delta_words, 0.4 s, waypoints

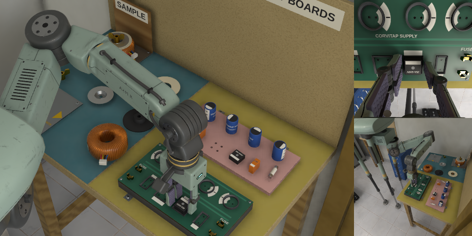R 13 955 682, 1 100 0, 77 0 -64, 38. Base. Camera 1008, 0 71 70, 100 0 0

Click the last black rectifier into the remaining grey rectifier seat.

R right 25 up 17 away 28 cw 1 open 3 B500500500
